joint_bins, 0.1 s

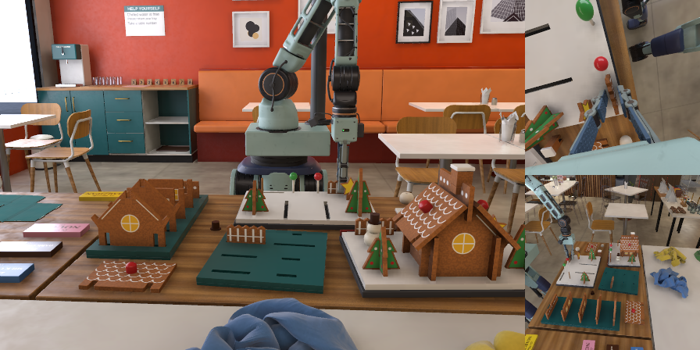R joints -73 29 -47 133 40 33 86, 327 179 53, 0 0 -100, -100 2 0, 25. Torso joints 351. Base. Camera 1571 31 382, -97 -5 -24, -5 100 -1

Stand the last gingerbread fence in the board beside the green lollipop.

118 123 117 127 121 134 134 46 128 128 128 128
